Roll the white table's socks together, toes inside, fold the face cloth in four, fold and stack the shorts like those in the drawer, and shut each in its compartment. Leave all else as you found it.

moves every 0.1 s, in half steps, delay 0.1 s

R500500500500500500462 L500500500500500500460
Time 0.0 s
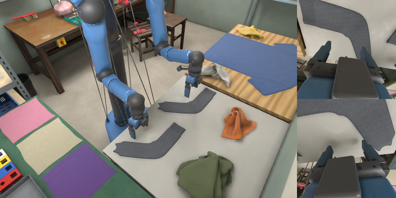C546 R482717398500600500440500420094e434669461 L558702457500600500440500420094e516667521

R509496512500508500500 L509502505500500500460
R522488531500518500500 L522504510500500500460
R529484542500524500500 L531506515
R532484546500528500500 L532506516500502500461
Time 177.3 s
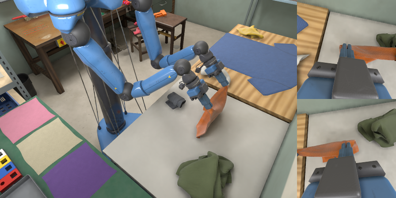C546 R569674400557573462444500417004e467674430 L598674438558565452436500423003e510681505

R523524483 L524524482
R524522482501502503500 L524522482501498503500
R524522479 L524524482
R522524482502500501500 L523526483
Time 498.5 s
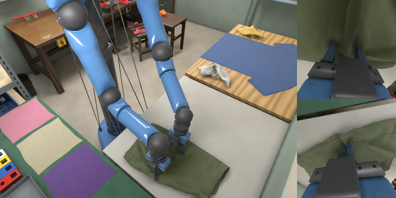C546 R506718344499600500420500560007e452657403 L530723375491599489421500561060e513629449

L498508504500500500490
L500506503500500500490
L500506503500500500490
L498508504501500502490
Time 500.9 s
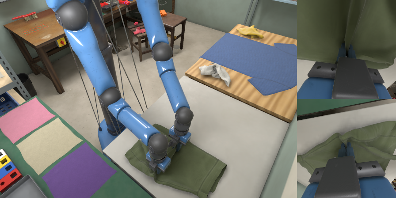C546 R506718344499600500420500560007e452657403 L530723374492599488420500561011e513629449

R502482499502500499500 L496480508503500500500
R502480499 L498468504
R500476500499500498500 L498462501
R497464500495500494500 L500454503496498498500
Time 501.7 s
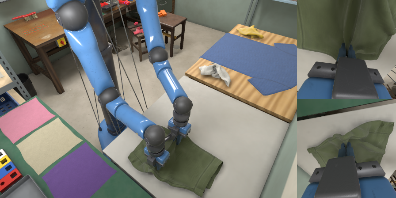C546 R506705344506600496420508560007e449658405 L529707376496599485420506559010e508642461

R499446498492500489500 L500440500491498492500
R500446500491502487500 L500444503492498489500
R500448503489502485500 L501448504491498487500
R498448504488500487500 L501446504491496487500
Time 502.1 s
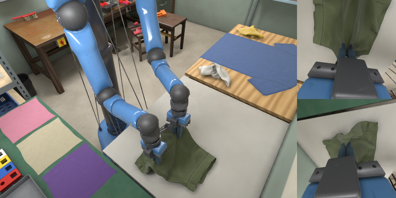C546 R506692344516598489422520559007e446660408 L529694376503597477420516557010e505647466

R500448503488500487500 L501446504489496485500
R500448503489500485500 L501446504489498485500
R498452501491500487500 L500452503491498487500
R500470500494500492500 L501470502494498492500
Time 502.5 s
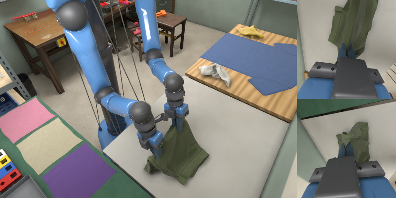C546 R506681345527594480425533557006e444661411 L529682377513594470421529554010e503649469

hold
hold
hold
L500498500
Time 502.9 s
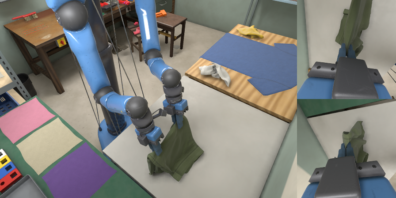C546 R506677345530593478426537556006e443661411 L529678377517593467421533553010e502650470

hold
R497494500 L498494501
R498482501e498484501 L498482501e500486503
R500468500e500466503 L501468502e500468503
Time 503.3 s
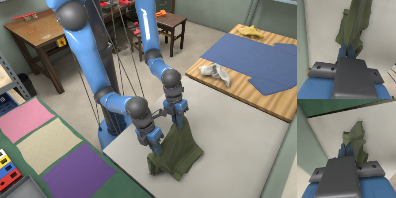C546 R506677345530593478426537556006e443661411 L529678377517593467421533553010e502650469

R500456500e500458500 L501454502e501458502
R498448501e503458498 L500446503e502458499
R498448501e503458498 L498448501e500458500
R499456498e500458500 L500456500e500460500
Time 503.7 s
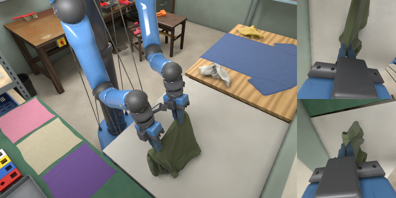C546 R506668345530593478426537556006e444653411 L529669377517593467421533553010e502641469

R499460498e498460501 L500460500e500460503
R500460500e498460501 L501460502e500460503
R500462500e498460504 L501462502e500462503
R498472501e495462506 L500472503e499464506
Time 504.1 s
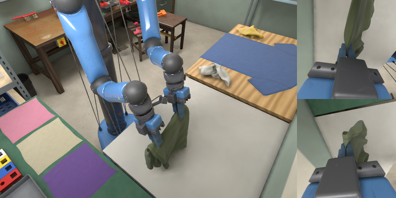C546 R506658345530593478426537556006e444644411 L529659377517593467421533553010e502632469

R498486501 L500486503
hold
hold
hold
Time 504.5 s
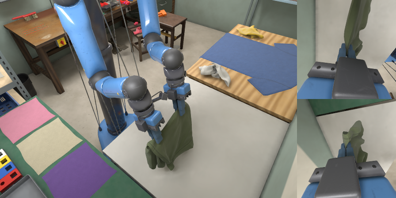C546 R506655345530593478426537556006e443639411 L529656377517593467421533553010e502627470

hold
hold
hold
hold
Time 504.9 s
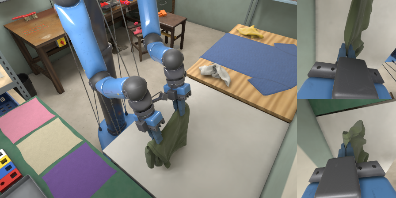C546 R506655345530593478426537556006e443639411 L529656377517593467421533553010e502628469

hold
L500498500
hold
hold
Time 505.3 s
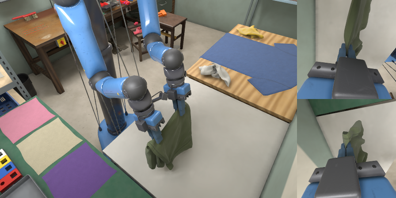C546 R506655345530593478426537556006e443639411 L529656377517593467421533553010e502627469

hold
hold
hold
hold
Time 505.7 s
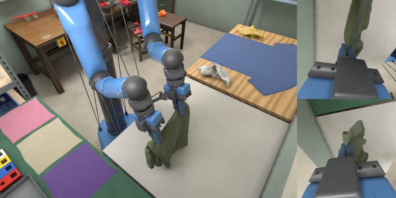C546 R506655345530593478426537556006e443639411 L529656377517593467421533553010e502627469

hold
hold
hold
hold
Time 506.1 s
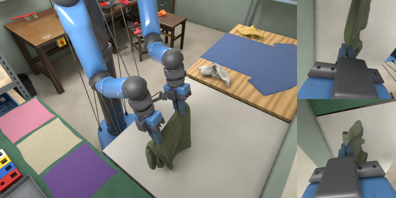C546 R506655345530593478426537556006e443639411 L529656377517593467421533553010e502627469

hold
hold
hold
hold
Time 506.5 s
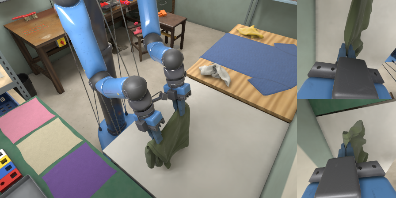C546 R506655345530593478426537556006e443639411 L529656377517593467421533553010e502627469

hold
hold
hold
hold
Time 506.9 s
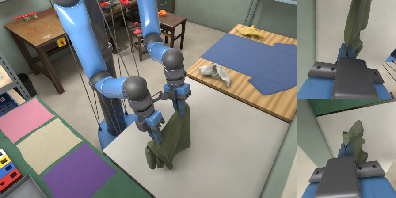C546 R506655345530593478426537556006e443639411 L529656377517593467421533553010e502627469

hold
hold
hold
hold
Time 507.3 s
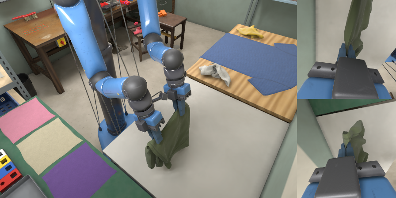C546 R506655345530593478426537556006e443639411 L529656377517593467421533553010e502627469

hold
hold
hold
hold
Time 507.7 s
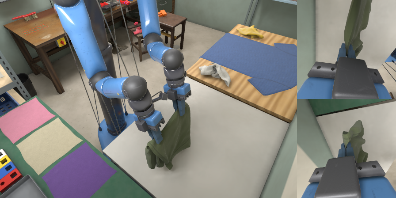C546 R506655345530593478426537556006e443639411 L529656377517593467421533553010e502627469

hold
hold
hold
R517500513498492501500 L506496518498490501500
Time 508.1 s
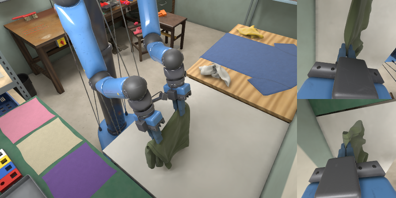C546 R506655345530593478426537556006e443639411 L529656377517593467421533553010e502627469

R532500524498484501500 L512496536497482502500
R539498529498480501500 L514496542495480504500
R538496532501480502500 L515496541497480502500
R537496530501480502500 L515496541497480502500
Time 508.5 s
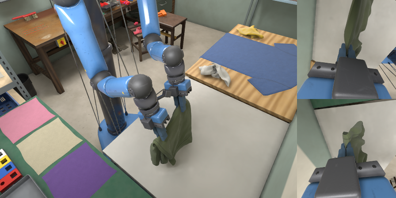C546 R511655349531593481420537548006e445638411 L531656383519593467416532543010e502630474

R537498527498480501500 L514496539497480502500
R537500527500480500500 L513496538497480502500
R537498527501480502500 L511496539497480502500
R536498528501480502500 L512496541497482502500
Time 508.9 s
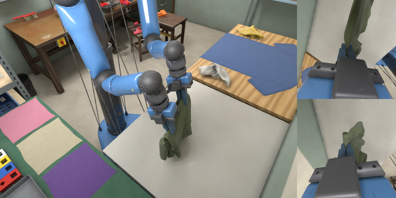C546 R520655355533594486414535536006e449637411 L535655391522592468410531529009e501633480

R538498532498480501500 L512496541497482502500
R536498536498480501500 L512498543497480502500
R537500540498480501500 L510498545497480502500
R536500543498480501500 L508498544495480504500
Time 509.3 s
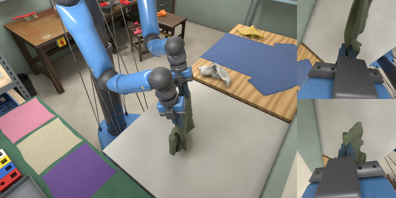C546 R528655362533594491409534522006e453636411 L537655400524592469406530515009e501636486

R536498543498478501500 L508498544495478504500
R536498543498478501500 L509498543495480504500
R536500543498478501500 L509498543494480502500
R538500542498478501500 L508498544496480501500
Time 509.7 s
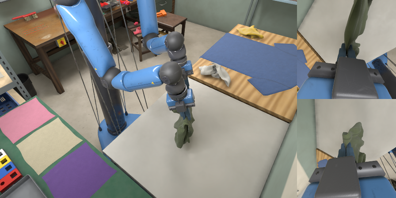C546 R537655372533594495406533506006e457635412 L539655410527592470404527499009e499639494

R536498543498480501500 L508498544497480502500
R536498543498480501500 L508498544495480504500
R536500543498478501500 L508498544495480504500
R536498543498478501500 L508498544497480502500
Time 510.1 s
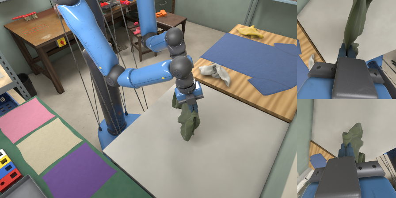C546 R545655381532595500406532491006e462634414 L541655420529591471405525483009e497641501

R536498543498480501500 L508500544497480502500
R534500542497482500500 L508500541494482502500
R529500543497482500500 L508498541494484502500
R529498546497482500500 L507498540494484502500
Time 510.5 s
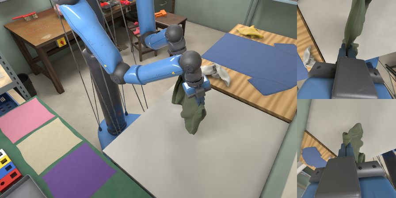C546 R554655392530595504408530474006e468631416 L544655430531591473408522466009e495642509

R529498546496484498500 L507498540495486504500
R528500544496484498500 L507498540495486504500
R528500544496484501500 L506498538494486502500
R529500546496484501500 L506500538496486501500
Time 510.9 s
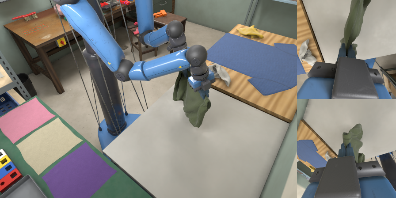C546 R559655402530595505412530463006e471630419 L545655438532591473412518457009e493642514

R529500546497484500500 L507500540497484502500
R529500546496482498500 L507498537494484502500
R529500546496482498500 L506498538494486502500
R528500544497484500500 L506498538494486502500
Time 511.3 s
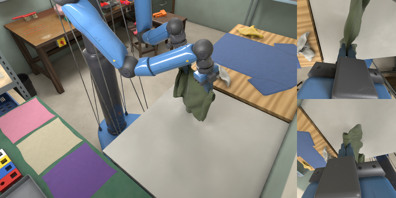C546 R566655412529596507417528452006e476628422 L547655446533590473417515446009e489643520

R528498544497484500500 L507498540495486504500
R530500545496484498500 L507498540495484504500
R530500545496484498500 L506500538496484501500
R526502543496484498500 L506500538496488501500
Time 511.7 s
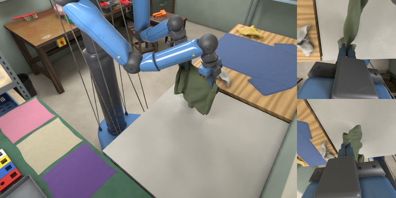C546 R572655423528596509424527441006e480625426 L549655454534590473423510437009e485642524

R525502541496486498500 L507500537495490504500
R525502544496488498500 L507502537495490504500
R525502544498488497500 L508502534495488504500
R525502544498486497500 L508502534495488504500
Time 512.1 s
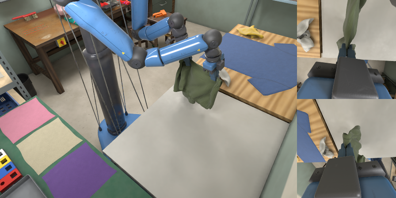C546 R577656433527596509431526432006e485621430 L551656462535590473429506430008e481642528

R524502542496486498500 L509500536494490502500
R525502544496486498500 L509500536494490502500
R522502541498488497500 L506502532495490504500
R517500523 L503500520
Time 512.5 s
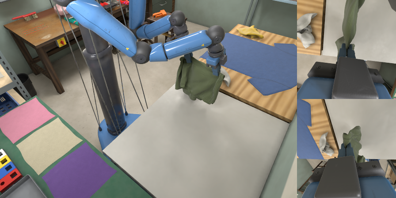C546 R582657444526596511439525425006e489618434 L553657470534590472435501424008e476641529

R506500505499498498500 L499498508500498500500
L497498500
R502498493
hold
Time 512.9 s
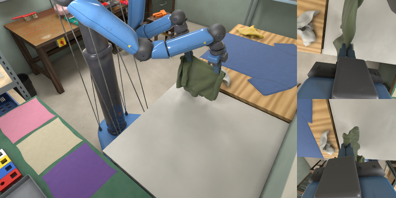C546 R584657448526596511442524423006e491616436 L554657472534590472437500422008e475641529

hold
hold
hold
hold
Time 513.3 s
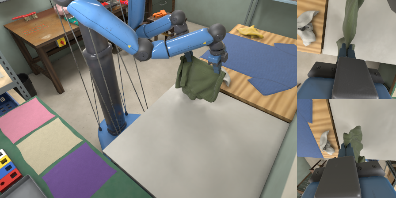C546 R584657448526596511442525423006e491616436 L554657472534590472437500422008e475641529

hold
hold
hold
hold
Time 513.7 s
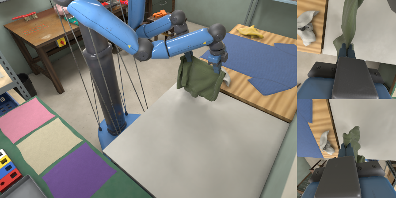C546 R584657448526596511442525423006e491616436 L554657472534590472437500422008e475641529

hold
hold
hold
hold
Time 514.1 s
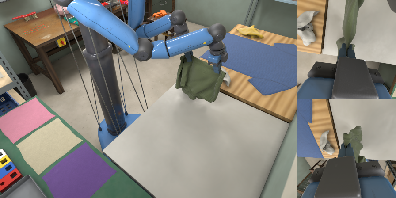C546 R584657448526596511442525423006e491616436 L554657472534590472437500422008e475641529

hold
hold
hold
hold
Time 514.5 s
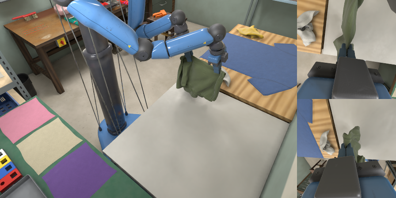C546 R584657448526596511442525423006e491616436 L554657472534590472437500422008e475641529

hold
hold
hold
hold
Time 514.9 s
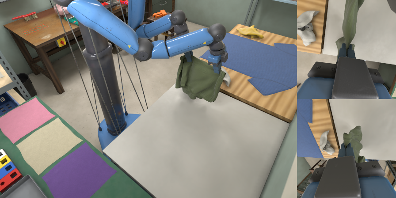C546 R584657448526596511442525423006e491616436 L554657472534590472437500422008e475641529

hold
hold
hold
hold
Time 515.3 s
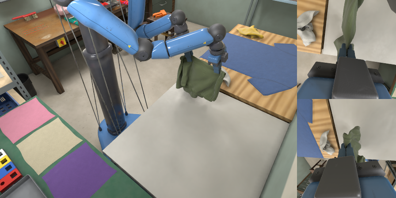C546 R584657448526596511442525423006e491616436 L554657472534590472437500422008e475641529

hold
hold
hold
hold
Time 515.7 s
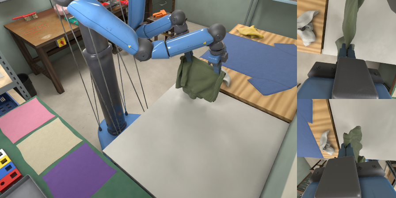C546 R584657448526596511442525423006e491616436 L554657472534590472437500422008e475641529

hold
hold
hold
R508508501 L503508508501500502500
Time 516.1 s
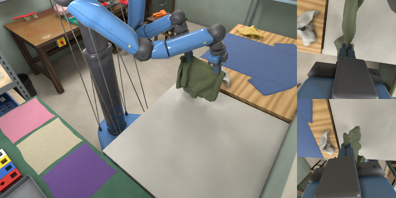C546 R584657448526596511442525423006e491616436 L554657472534590472437500422008e475641529

R513516508500500497500 L511518515502500503500
R515520511 L515520517502502503500
R514522509499502496500 L512520513504502505500
R501522494502502496500 L498522497
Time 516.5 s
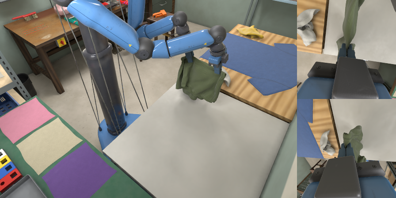C546 R586660450526596512442525423006e492615436 L556660474533591473437500422008e475641528

R485522476503500498500 L482524479504500502500
R478524467504500499500 L474524472504500502500
R477524465 L475524469502500503500
R478524467503500500500 L475524469502500503500
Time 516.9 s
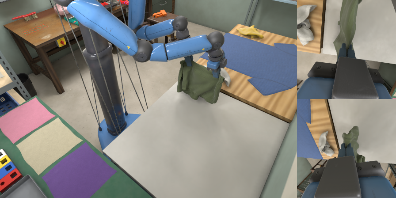C546 R584666447527595514442527423006e489618434 L554666472530592476437500422008e475641529

R480526465503500500500 L476524471504500505500
R479526468503500500500 L477524472
R479524468504500499500 L476524471502502503500
R476526468504500499500 L475526469502502503500
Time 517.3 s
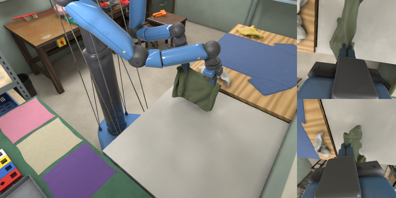C546 R579671440526595516442529424006e484622431 L549671465528593478437500422008e477641531

R477526465 L473526470502500503500
R476526468503500500500 L472526469502500503500
R476526468 L474526467502500503500
R478526467502500499500 L475526469502500503500
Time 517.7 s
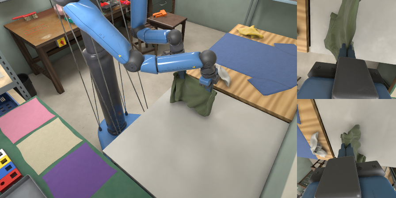C546 R574677433526595519442531425006e480625428 L543677458526594480437501422008e480641531

R479526468502500499500 L473526470501500504500
R478526469503500500500 L473528470501502504500
R476526468 L473528470502502503500
R476526468502500499500 L473526470502500503500
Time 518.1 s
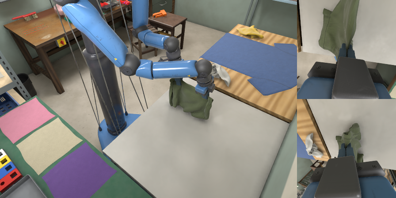C546 R569683427525595521442532425006e475628425 L538683452524595481437500422008e483641530

R478526469502500499500 L473526470504500505500
R476528468502500499500 L472530469
R475532466502500499500 L471532467502500503500
R475532466 L471532467
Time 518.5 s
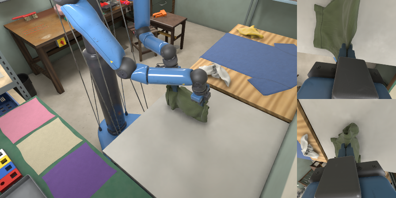C546 R564690420525594522442533426006e471631422 L533689445522596483437500422008e486642527

R475532466503500500500 L471534467502502503500
R476532468 L472534469
R478530469 L473530470501500504500
R486520481 L481520481
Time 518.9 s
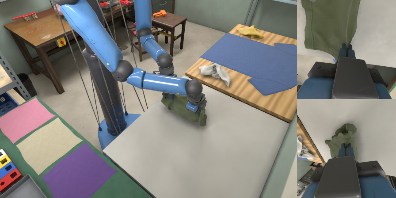C546 R558697412525594524442534426006e467632420 L527697438520597484437501423008e489642522

hold
hold
hold
hold
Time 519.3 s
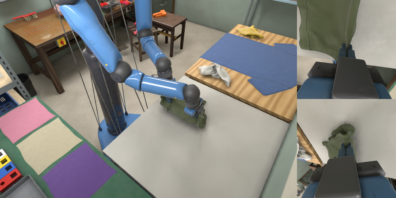C546 R556700410525594524442534426006e466633419 L525699435519597484437500422008e490642521

hold
R493508490503500498500 L490510490
R487518482 L481522481501500502500
R483522477503500498500 L479524478504500502500
